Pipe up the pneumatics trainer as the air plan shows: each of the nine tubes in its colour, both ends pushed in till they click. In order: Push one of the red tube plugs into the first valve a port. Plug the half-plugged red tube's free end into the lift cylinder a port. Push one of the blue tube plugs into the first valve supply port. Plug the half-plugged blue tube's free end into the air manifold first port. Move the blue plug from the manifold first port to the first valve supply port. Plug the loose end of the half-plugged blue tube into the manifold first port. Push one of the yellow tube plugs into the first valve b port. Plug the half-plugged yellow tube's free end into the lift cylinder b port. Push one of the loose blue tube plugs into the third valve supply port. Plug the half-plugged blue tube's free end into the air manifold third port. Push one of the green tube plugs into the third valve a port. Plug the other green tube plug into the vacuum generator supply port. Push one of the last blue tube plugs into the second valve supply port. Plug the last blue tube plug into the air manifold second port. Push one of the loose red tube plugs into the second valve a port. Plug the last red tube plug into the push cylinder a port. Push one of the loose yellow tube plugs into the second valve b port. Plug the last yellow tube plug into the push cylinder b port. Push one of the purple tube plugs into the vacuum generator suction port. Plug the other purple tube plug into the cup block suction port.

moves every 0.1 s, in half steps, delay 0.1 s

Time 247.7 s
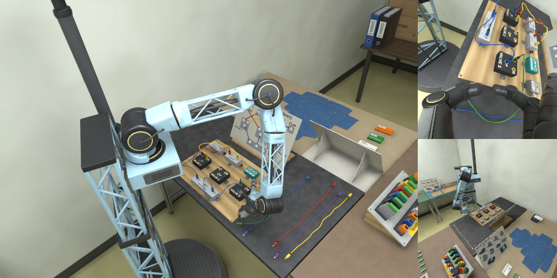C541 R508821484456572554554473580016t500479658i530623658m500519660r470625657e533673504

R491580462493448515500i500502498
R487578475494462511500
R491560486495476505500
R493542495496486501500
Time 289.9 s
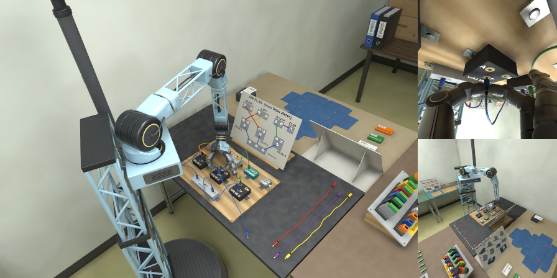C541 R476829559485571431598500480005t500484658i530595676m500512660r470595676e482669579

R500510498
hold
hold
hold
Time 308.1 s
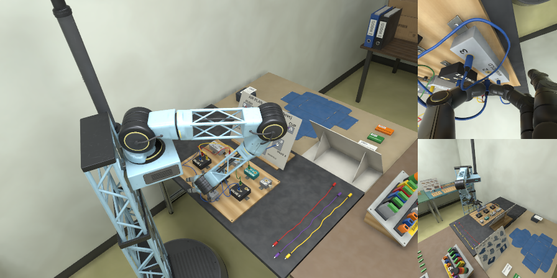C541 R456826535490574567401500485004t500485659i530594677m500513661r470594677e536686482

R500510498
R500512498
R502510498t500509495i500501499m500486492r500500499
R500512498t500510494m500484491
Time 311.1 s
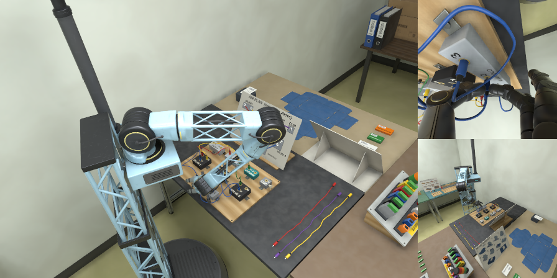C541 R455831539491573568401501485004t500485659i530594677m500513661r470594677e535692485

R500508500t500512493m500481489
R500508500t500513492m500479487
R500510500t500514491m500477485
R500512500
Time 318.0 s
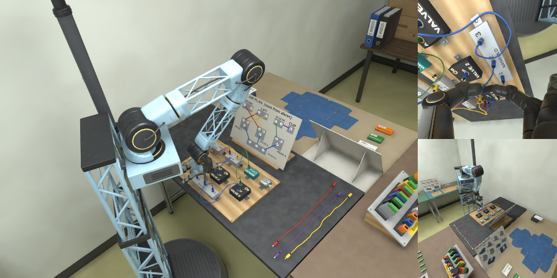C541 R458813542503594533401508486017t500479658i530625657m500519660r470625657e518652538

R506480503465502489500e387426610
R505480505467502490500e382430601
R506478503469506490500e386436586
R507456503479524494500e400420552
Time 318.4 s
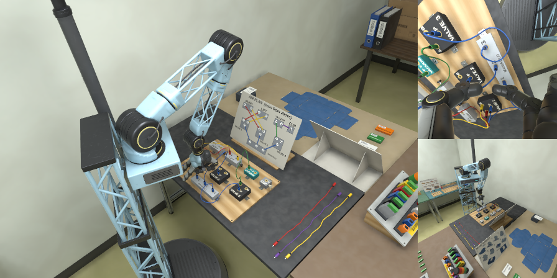C541 R459809542510599511402512485017t500479658i530625657m500519660r470625657e497637558

R514434503488544498500e417400517
R541440498494558497500e454408485
R571464493499564496500e495438464
R591492493499568496500e522470459
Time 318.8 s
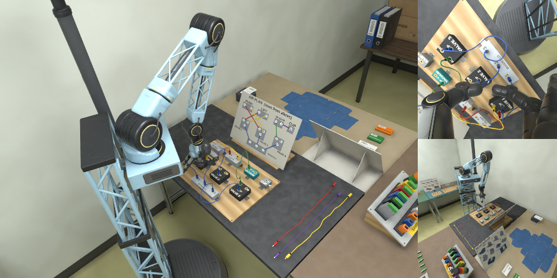C541 R463798542514599499402514510017t500479658i530625657m500519660r470625657e483619562

R595508494498568498500e532492463
R591518491500568498500
R594518490501568496500
R596518490503566494500
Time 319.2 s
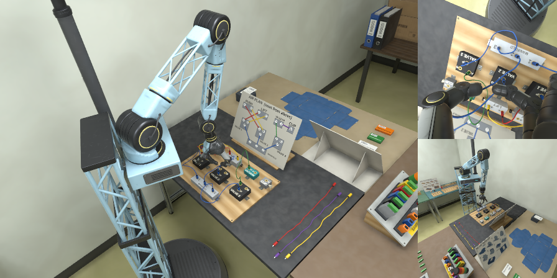C541 R484799540513599491422516561017t500479658i530625657m500519660r470625657e491617552

R595518492505566495500e539512467
R596518490507566495500e544514460
R600518489509566496500e542516461
R598518488511566496500e543518459
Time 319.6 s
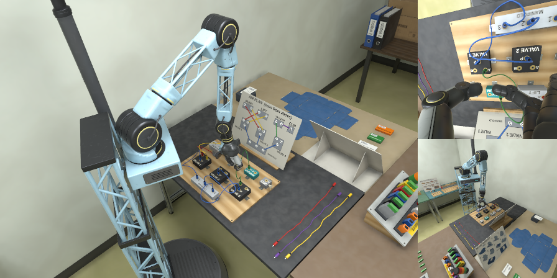C541 R502802538512599489455515588017t500479658i530625657m500519660r470625657e497619547

R598518488511566496500e543520459
R600518489513564496500e544522453
R602518489515564495500e544522452
R602518487517564495500
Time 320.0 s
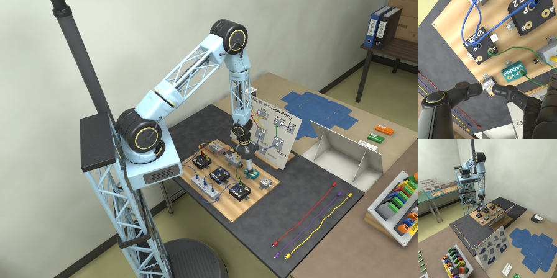C541 R525806536510599492507507599017t500479658i530625657m500519660r470625657e506624539

R602518487519564496500
R607518486521564496500
R607518486523562496500
R606520488525562497500e557530407
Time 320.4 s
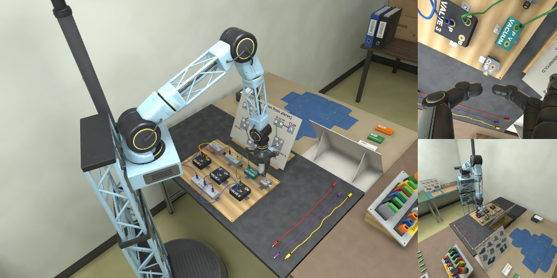C541 R544810534510599500547495588017t500479658i530625657m500519660r470625657e513628532

R608520488525562495500e559536395
R611520487527560495500e556538391
R613520487529560496500e545542413
R614520488533560496500e539550426
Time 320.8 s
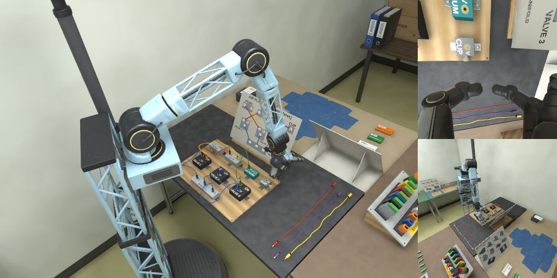C541 R568815531516598513583479552017t500479658i530625657m500519660r470625657e525638513

R614522490536558495500e536556428
R615522486536556495500
R613524483538556495500
R611526487540556494500
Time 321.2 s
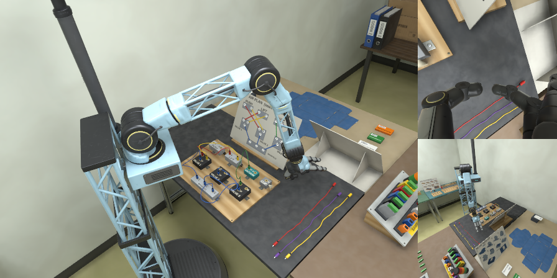C541 R589819529526593525595471513017t500479658i530625657m500519660r470625657e531647501

R608528488542554494500
R602532489544552492500
R596536488546550493500e515598434
R585544492547544491500e510610437
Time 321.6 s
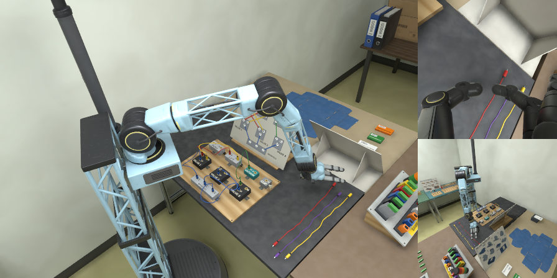C541 R614825526543581539588472462017t500479658i530625657m500519660r470625657e536668484

R577552493545538490500e503624442
R557558499536528493500e495616462
R540554504526520493500
R521544506515510495500
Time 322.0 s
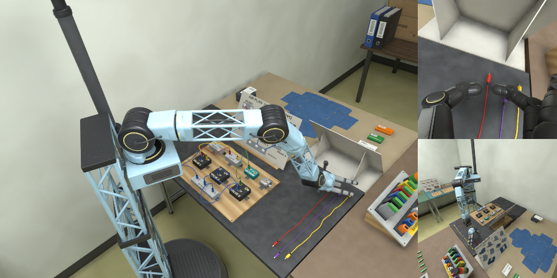C541 R630835525556567548575484435017t500479658i530625657m500519660r470625657e536691475

R509530506507504495500
R501516504503502496500
hold
hold
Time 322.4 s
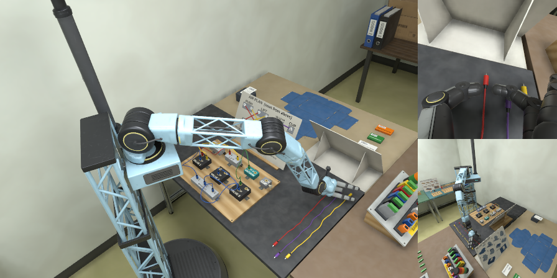C541 R632841526559564549572486432017t500479658i530625657m500519660r470625657e535698475

hold
hold
R502500502
R505500505
R507502505
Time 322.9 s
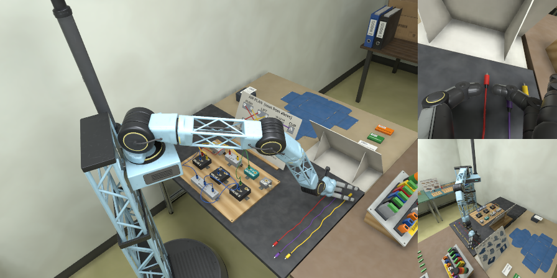C541 R632841527560563549572485432017t500479658i530625657m500519660r470625657e534698475

R507504505
R505504507
R507502507
R507504505
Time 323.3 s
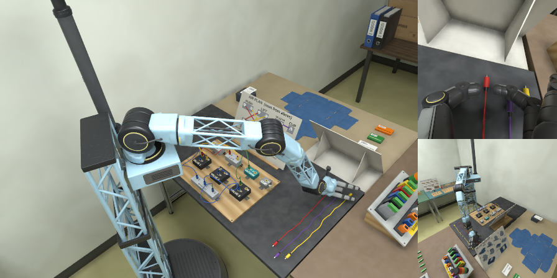C541 R633842528560563549572485432017t500479658i530625657m500519660r470625657e534700476

R505506505
R503508505
R504508503
R504510503
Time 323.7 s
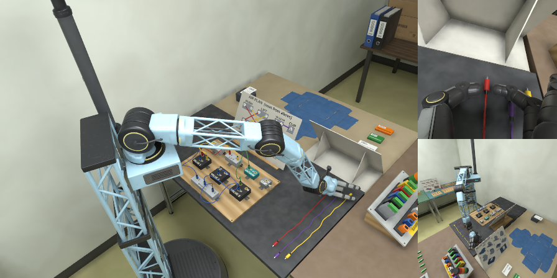C541 R634843529560563549572485432017t500479658i530625657m500519660r470625657e534702477

R502510500
R502508500
R500512500
R500500500
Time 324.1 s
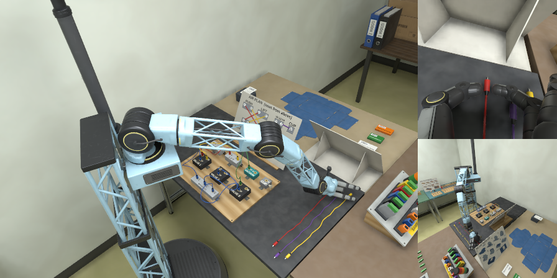C541 R635844529559563550572486432016t500479658i530625657m500519660r470625657e533704477

hold
hold
hold
hold
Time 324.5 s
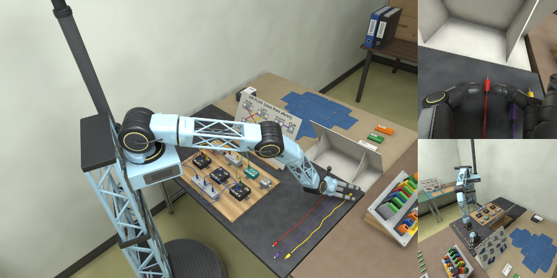C541 R635844529559564549572486432016t500479658i530625657m500519660r470625657e533703477

hold
Rt500502500m500497500
Rt500504500m500495500
Rt500504500m500495500
R500500498t500504500m500495500
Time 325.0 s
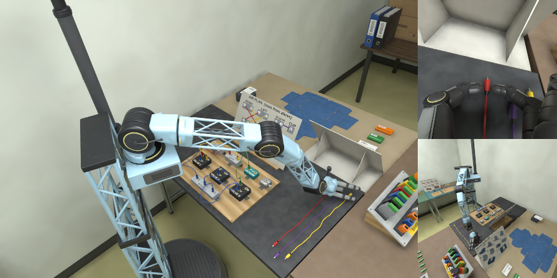C541 R635844529559564549572486432011t500481658i530625657m500516660r470625657e533703477

Rt500504500m500495500
Rt500504500m500495500
Rt500500499m500497498
Rt500503497i500496504m500492494r500496504
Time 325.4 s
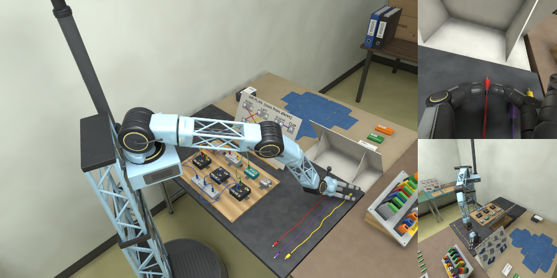C541 R635844529560563549572485432005t500484658i530625657m500512661r470625657e533703477

Rt500507495i500493506m500487491r500493506
Rt500508495i500493506m500486491r500493506
R500496500t500507496i500492506m500488493r500492506
R500488502t500508495i500492506m500486492r500492506
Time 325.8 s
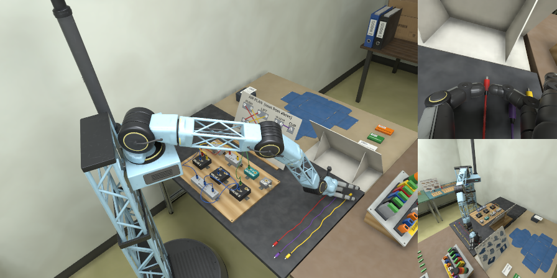C541 R635844529560563549572485432005t500483658i530617664m500512660r470619662e533703477

R498474502503500505500t500510494i500492506m500484490r500492506
R498456502506502509500i500492505m500485491r500492505
R489438502511504516500t500507496i500492505m500488493r500492505
R476418506518508524500t500508495i500494504m500486492r500492505
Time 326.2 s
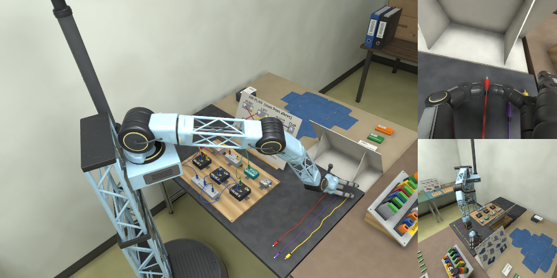C541 R634836529557565551571492430005t500483658i530606671m500512660r470609669e535694475

R462404509523510531500t500510494i500494504m500484490r500492505
R453392511524510535500i500496502m500482489r500492505
R449390512525510538500t500512493i500499500m500481488r500493503
R444390514527510538500t500513492i500500499m500479487r500496502
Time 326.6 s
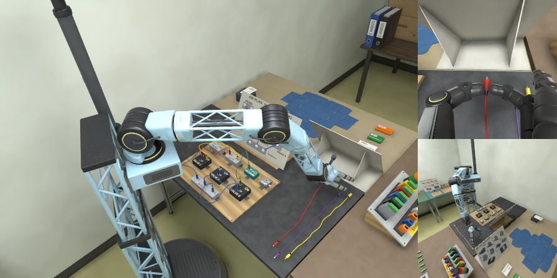C541 R626818531548568556565516426005t500483658i530601674m500512660r470601674e536677468

R436398514527510540500i500498501r500497501
R425408518528512544500i500496502r500497501e486398508
R414422522529512548500i500495502e487414516
R402434524530510553500e486428511
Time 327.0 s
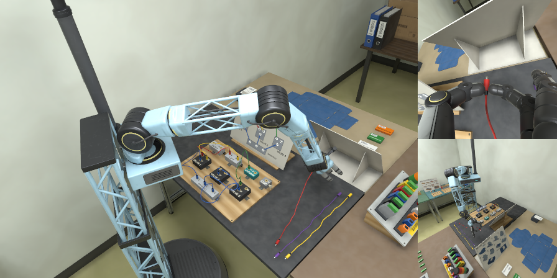C541 R612798534535568565548547426005t500483658i530599675m500512660r470595676e534655464

R393446524530510555500e488444512
R387458525528508556500i500498501
R384468528524504556500
R384476528518498554500
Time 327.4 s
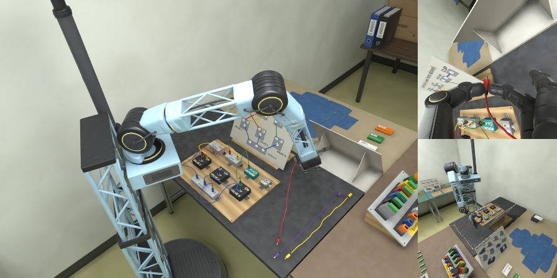C541 R590787540516563576519573435005t500483658i530595676m500512661r470595676e531642466

R382482528514494552500
R381488528509490549500
R380492532503486547500
R382496530497482546500
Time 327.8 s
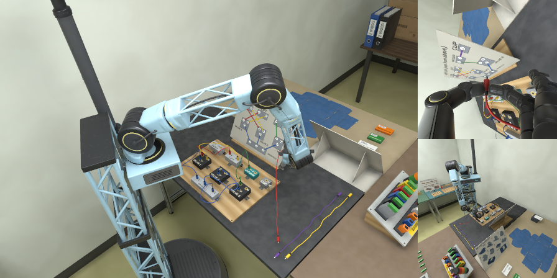C541 R565783546492558581494581442005t500483658i530594677m500512661r470595676e530637470

R382500532494476544500e499500577
R382502532488472542500e497502591
R382504532482468539500e492502602
R382506532477464536500e488504612
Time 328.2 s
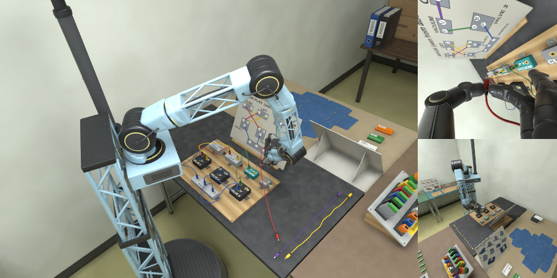C541 R540783552463556574480573435005t500483658i530594677m500512661r470595676e530636484

R381510534474460532500e482508625
R383514536470458527500e471510637
R381518534465454522500e467514630
R381524534460452517500e472518603
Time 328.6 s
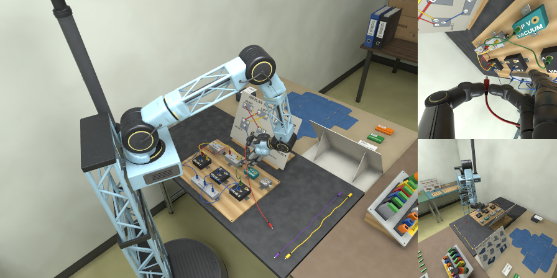C541 R516786558435557549486555418005t500483658i530594677m500512661r470595676e526637508

R385534535458450508500e475522585
R392550532455450499500e475536587
R404568530457456492500e469548598
R424584526462466486500e461556605
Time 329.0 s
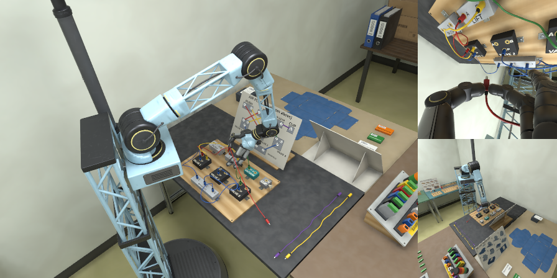C541 R490796564423564502517524404005t500483658i530594677m500512661r470595676e519644531

R439594519469474484500e460568600
R459598512476484485500
R472594507484492487500
R485580503490496490500
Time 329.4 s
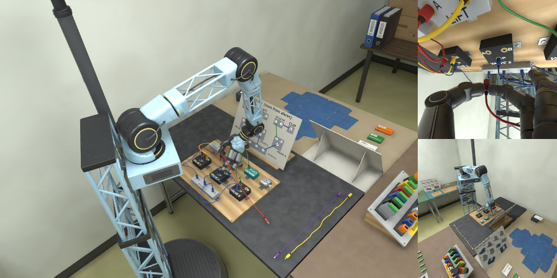C541 R481814567429568482530506405005t500483658i530594677m500512661r470595676e513655545

R492560500
R498540500499498496500
R498524498t500512493m500481488r500499500
R500510500t500511494i500499500m500483489
